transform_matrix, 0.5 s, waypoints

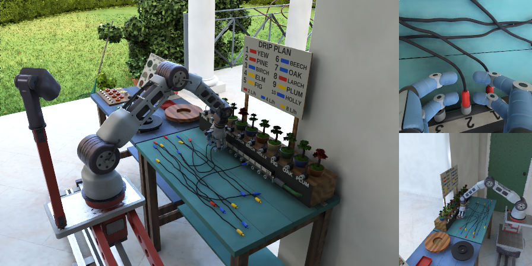R 413 -656 28, 24 -2 -97, 97 -6 24, 22, tips 18 -19 131, 18 19 131, -18 19 131, -18 -19 131. Base. Camera -830 299 915, 73 -50 -46, -56 -83 0
matrix: 0.058 0.969 0.239 0.413 0.998 -0.056 -0.016 -0.656 -0.002 0.240 -0.971 0.028; gripper: 0.022; thumb: 0.018 -0.019 0.131; index: 0.018 0.019 0.131; middle: -0.018 0.019 0.131; ring: -0.018 -0.019 0.131
base: 0.000 0.000 0.000

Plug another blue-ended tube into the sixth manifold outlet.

matrix: 0.120 0.964 0.238 0.400 0.993 -0.116 -0.032 -0.642 -0.003 0.240 -0.971 0.064; middle: -0.018 0.019 0.130; ring: -0.018 -0.018 0.131
